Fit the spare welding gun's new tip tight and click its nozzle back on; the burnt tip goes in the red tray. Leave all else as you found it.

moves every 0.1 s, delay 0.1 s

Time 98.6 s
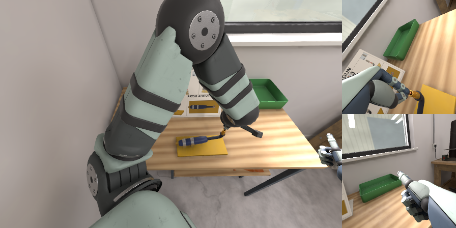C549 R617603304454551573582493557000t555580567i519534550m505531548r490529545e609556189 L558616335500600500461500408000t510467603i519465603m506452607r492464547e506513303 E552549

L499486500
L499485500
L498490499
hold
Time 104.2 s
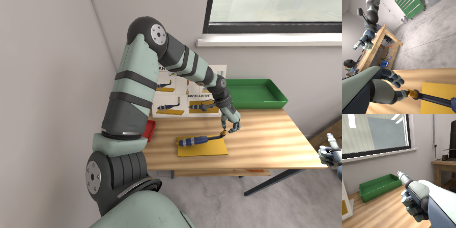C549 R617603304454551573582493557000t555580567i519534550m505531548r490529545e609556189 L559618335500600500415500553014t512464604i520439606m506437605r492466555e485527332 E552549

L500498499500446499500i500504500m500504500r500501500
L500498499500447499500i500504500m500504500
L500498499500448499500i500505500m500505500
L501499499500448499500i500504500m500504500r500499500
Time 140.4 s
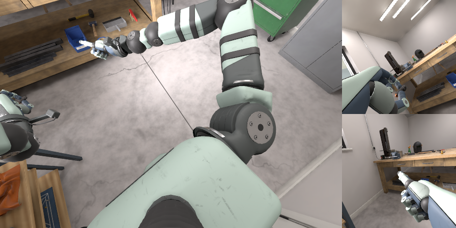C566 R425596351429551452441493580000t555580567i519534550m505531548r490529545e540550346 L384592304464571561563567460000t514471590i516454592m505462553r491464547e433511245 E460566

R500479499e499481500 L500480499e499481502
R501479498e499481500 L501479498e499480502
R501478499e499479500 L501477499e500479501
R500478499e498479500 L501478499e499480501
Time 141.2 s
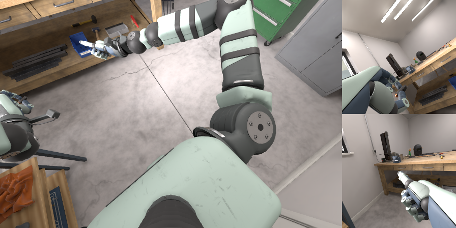C566 R425596351429551452441493580000t555580567i519534550m505531548r490529545e541550346 L384592304464571561563567460000t514471590i516454592m505462553r491464547e433511245 E460566

R500479499e498480500 L501479499e499481502
R500478499e498479500 L500478499e500480501
R501479498e498480500 L500479499e499481502
R501478498e499480500 L501479498e499481501
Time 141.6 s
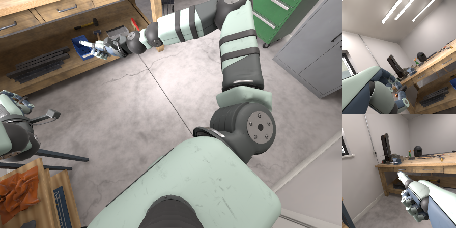C566 R425596351429551452441493580000t555580567i519534550m505531548r490529545e540549346 L384592304464571561563567460000t514471590i516454592m505462553r491464547e433510245 E460566

R500479499e498480500 L501479498e499481501
R500479499e498480500 L501479499e499481501
R500481498e498481501 L500481499e498482503
R500485498e497484501 L500486499e495486506
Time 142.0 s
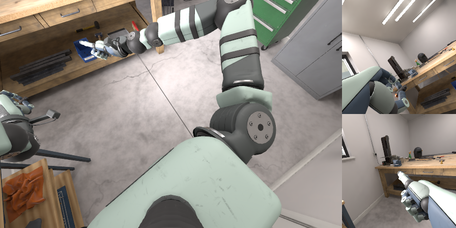C566 R425596351429551452441493580000t555580567i519534550m505531548r490529545e540550346 L384592304464571561563567460000t514471590i516454592m505462553r491464547e433511245 E460566

R500491499e497490501 L500491499e496492505
R500496499
hold
L501499498
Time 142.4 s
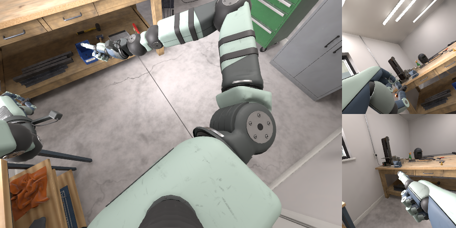C566 R425598351429551452441493580000t555580567i519534550m505531548r490529545e540551346 L384594304464571561563567460000t514471590i516454592m505462553r491464547e432512246 E460566

hold
hold
E502500
E515498
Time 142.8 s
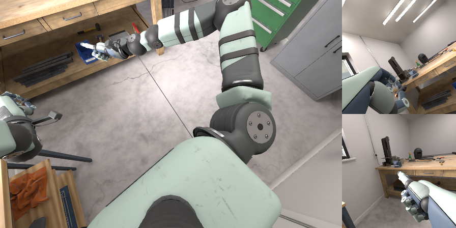C566 R425598351429551452441493580000t555580567i519534550m505531548r490529545e540551346 L384594304464571561563567460000t514471590i516454592m505462553r491464547e432512246 E460566

E539493
E570487
E601481
E627476
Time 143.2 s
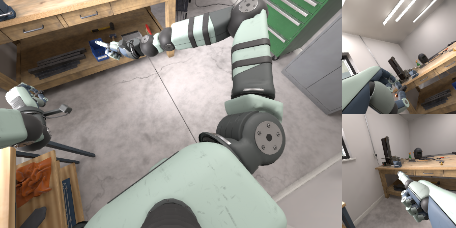C565 R440598359423551462452493587000t555580567i519534550m505531548r490529545e554551340 L394594318472571565557567452000t514471590i516454592m505462553r491464547e434512254 E467564

E647472
E660470
E664469
E660470
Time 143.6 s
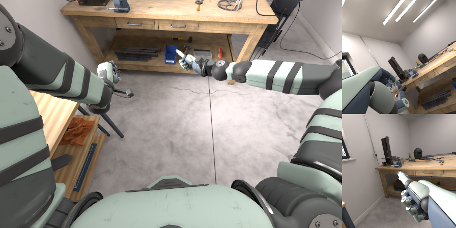C558 R518600370415551510508493599000t555580567i519534550m505531548r490529545e602553291 L456596362513571570521567428000t514471590i516454592m505462553r491464547e455514287 E501558

E647473
E627477
E600481
E568487
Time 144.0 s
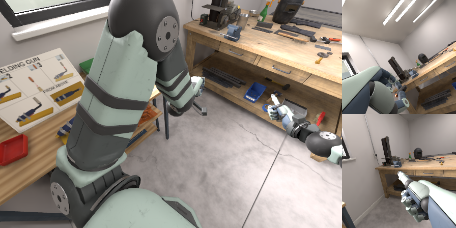C551 R597602330438551560566493574000t555580567i519534550m505531548r490529545e616555217 L542598361552571548473567430000t514471590i516454592m505462553r491464547e496516302 E538551

hold
hold
hold
hold
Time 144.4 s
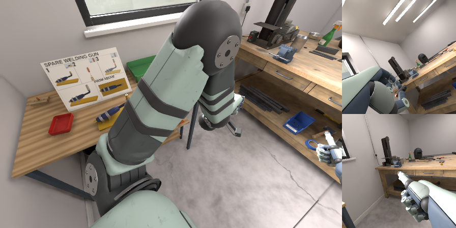C549 R617603305454551572582493557000t555580567i519534550m505531548r490529545e609556190 L571599347562571534458567438000t514471590i516454592m505462553r491464547e512517301 E551549

hold
hold
Lt502494497
B500502502
B500510510
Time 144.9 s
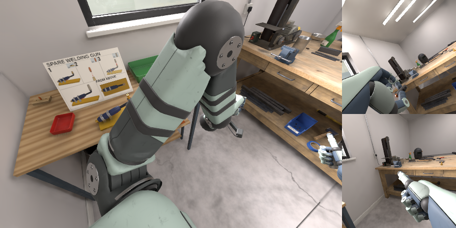C549 R617603304454551573582493557000t555580567i519534550m505531548r490529545e609556189 L571599347562571534458567439000t515471590i516454592m505462553r491464547e512517301 E552549

B499522522
B498535535
B497545546
B496554555
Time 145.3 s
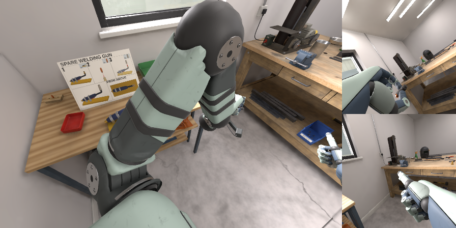C548 R616603306454551573582493557000t555580567i519534550m505531548r490529545e608556188 L570599348562571534458567439000t515471590i516454592m505462553r491464547e513517300 E552549

B495560561
B494564565
B494565567
B494564566
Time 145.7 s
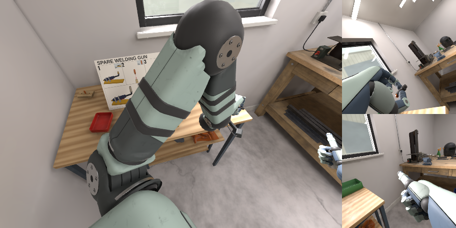C549 R616603304454551573582493557000t555580567i519534550m505531548r490529545e610556183 L571599347562571534458567438000t515471590i516454592m505462553r491464547e516517297 E552549

B495561563
B495555556
B496546548
B497536538
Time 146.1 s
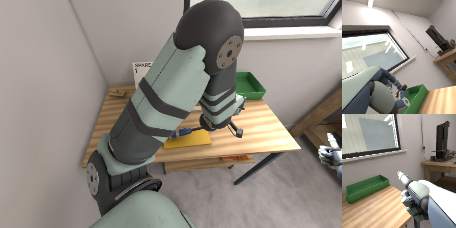C549 R617603304454552572582493557000t555580567i519534550m505531548r490529545e610555187 L572599346562571534458566438000t515471590i516454592m505462553r491464547e513516299 E552549

B499525526
B500513513
R503500496
hold
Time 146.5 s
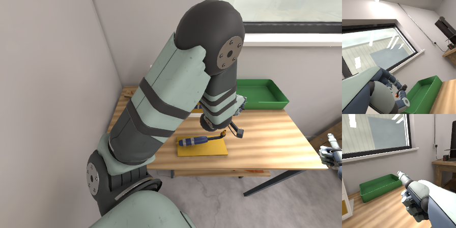C549 R618602304455552573582493557000t555580567i519534550m505531548r490529545e610556187 L572599346562571534458567438000t515471590i516454592m505462553r491464547e514517299 E552549

hold
hold
hold
hold
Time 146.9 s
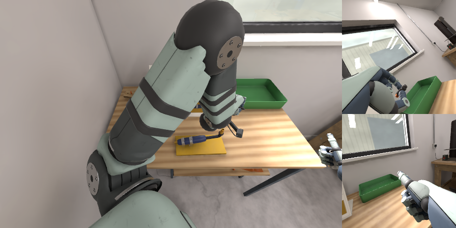C549 R617603304454551573582493557000t555580567i519534550m505531548r490529545e609556190 L571599347562571534458567439000t515471590i516454592m505462553r491464547e512517301 E552549

hold
hold
L498499500499499500500
L489499510496494499500
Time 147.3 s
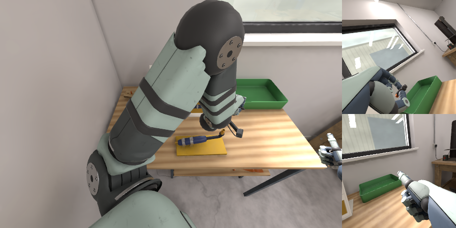C549 R617603304454551573582493557000t555580567i519534550m505531548r490529545e609556189 L571599347562571534458567438000t515471590i516454592m505462553r491464547e512517301 E552549

L477500521493487498500
L465505529490481497500e496505516
L456511531489477497500e503510513
L451520528491475497500e516519511
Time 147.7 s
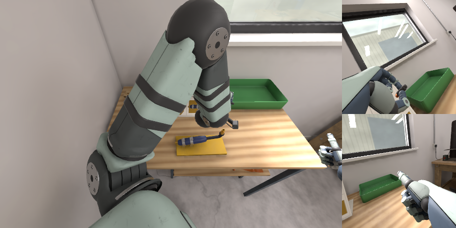C549 R617603304454551573582493557000t555580567i519534550m505531548r490529545e609556189 L558601358555574539478558422000t515471590i516454592m505462553r491464547e510518306 E552549

L449527524494476498500e527529509
L449533518497478499500e537539506
L448537514498479500500e545549497
L449539511499479500500e544554493
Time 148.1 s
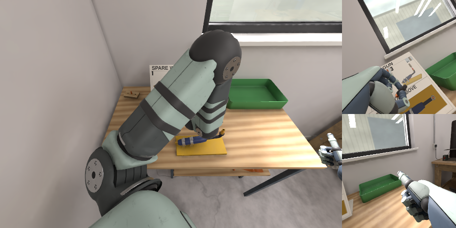C549 R617603304454551573582493557000t555580567i519534550m505531548r490529545e609556189 L536614367541576551506553415000t515471590i516454592m505462553r491464547e524533309 E552549

L449538509498480501500e532551496
L447536507496480501500e515540508
L443533505494480501500
L440528502491481502500
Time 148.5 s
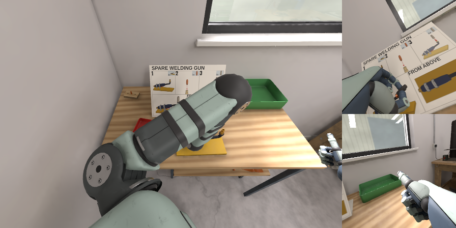C549 R617603304454551573582493557000t555580567i519534550m505531548r490529545e609556189 L516627370527578556527550418000t515471590i516454592m505462553r491464547e532548309 E552549

L439523498487482503500
L437515494482483504500
L437507490479485504500
L436500485476486504500
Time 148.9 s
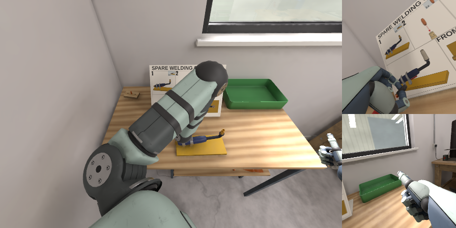C549 R617603304454551573582493557000t555580567i519534550m505531548r490529545e609556189 L490636368509590543547535419000t515471590i516454592m505462553r491464547e522547322 E552549

L437498482474487503500e397444523
L443502482474489502500
L451509484477491502500
L470517490485495502500
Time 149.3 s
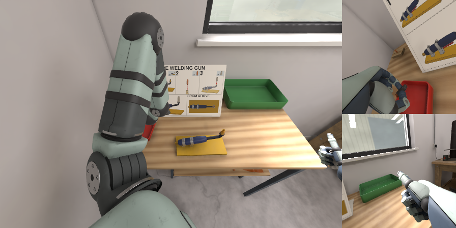C549 R617603304454551573582493557000t555580567i519534550m505531548r490529545e610556189 L466637360502600510561507421000t515471590i516454592m505462553r491464547e485526332 E552549

L488522496494498501500
L497516499
L500505499500500501500
L499499498t500494498i501507496
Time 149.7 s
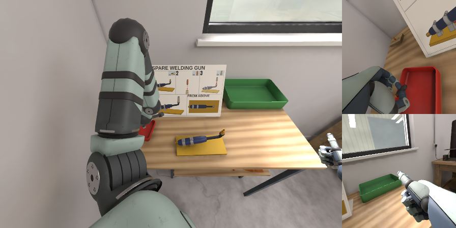C549 R617603304454551573582493557000t555580567i519534550m505531548r490529545e609556189 L460645358500600500563500423000t515471590i516454592m505462553r491464547e475529335 E552549

hold
hold
hold
L501507500
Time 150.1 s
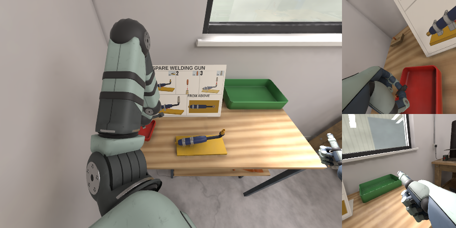C549 R617603304454551573582493557000t555580567i519534550m505531548r490529545e610556189 L460645358500600500563500423001t514471591i516454592m505462553r491464547e476530336 E552549

L501515499
L501518499
L501517498
L501515498
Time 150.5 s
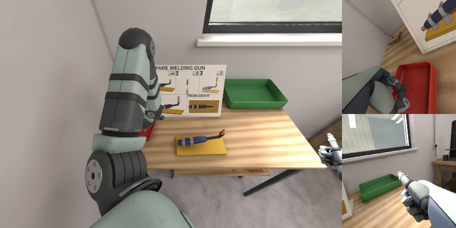C549 R617603304454551573582493557000t555580567i519534550m505531548r490529545e609556189 L461651357500600500563500423001t514471591i516454592m505462553r491464547e478535339 E552549

L501513498
hold
L500502499
hold
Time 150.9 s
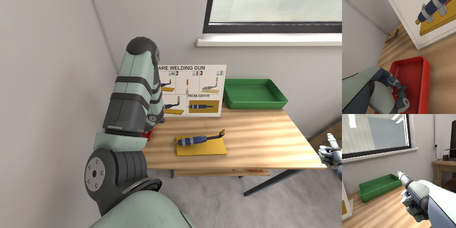C549 R617603304454551573582493557000t555580567i519534550m505531548r490529545e609556189 L461655357500600500563500423001t514471591i516454592m505462553r491464547e480541342 E552549

hold
hold
hold
L499499499
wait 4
L500502499e497503502
L500504499e498505503
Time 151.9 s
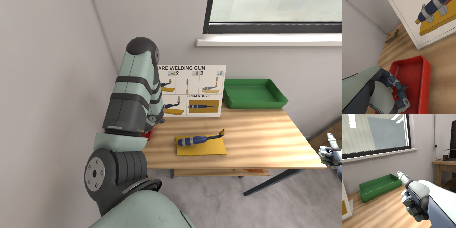C549 R617603304454551573582493557000t555580567i519534550m505531548r490529545e609556189 L461655357500600500563500423001t514471591i516454592m505462553r491464547e480541342 E552549

L499504499e500506502
L499504499e502505502
L499504499e502505502
L500499499
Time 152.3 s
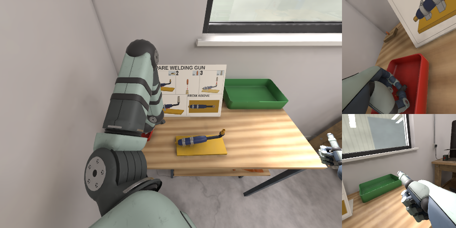C549 R617602304454551573582493557000t555580567i519534550m505531548r490529545e609556189 L461657357500600500563500423001t514471590i516454591m505462553r491464547e480543343 E552549

hold
L499499499
hold
hold
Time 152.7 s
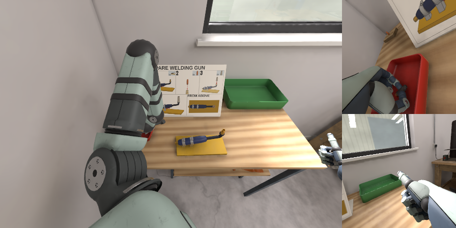C549 R617603304454551573582493557000t555580567i519534550m505531548r490529545e609556189 L461657357500600500563500423001t514471591i516454592m505462553r491464547e480543343 E552549

hold
hold
Lt500497499i500503498
L499500499500500499500t500501500i500501500
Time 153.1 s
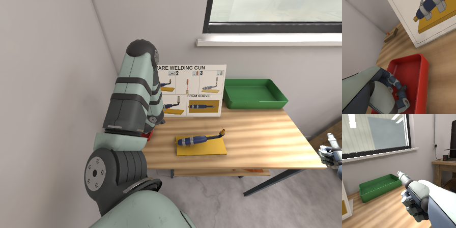C549 R617603304454551573582493557000t555580567i519534550m505531548r490529545e609556189 L461657357500600500563500423001t514471591i516454592m505462553r491464547e480543343 E552549

Li500499500
Lt500501500
L500499499i500499500
L500498499t500502500i500498500
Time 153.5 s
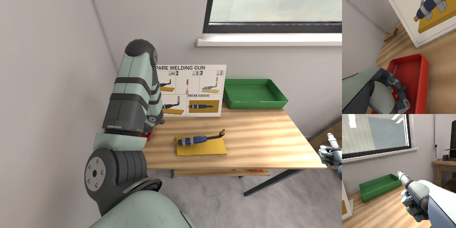C549 R617602304454551573582493557000t555580567i519534550m505531548r490529545e609556189 L461657357501600500563500423003t514473591i516453592m505462553r491464547e479543343 E552549

L500496499t500505500i499493500m500500501r500500501
L499493499t500507500i499490500m500501504r500501504
L499485499t500504500m500501506r501502505
L499477499t500501500i499496500m500501506r501502506
